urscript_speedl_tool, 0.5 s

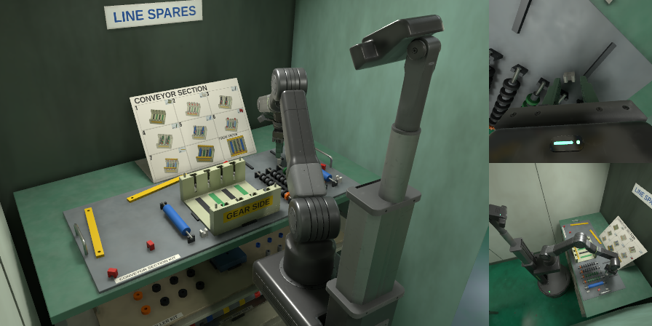R 161 813 1560, 0 100 0, 28 0 96, 36. Base. Camera 873, 1 49 87, 100 -1 0

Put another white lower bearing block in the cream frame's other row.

speedl(in_tool([-0.005, -0.005, 0.043, 0.00, 0.00, -0.04]), a=5)
rq_move(171)
set_base([0.000, 0.000, 0.000])
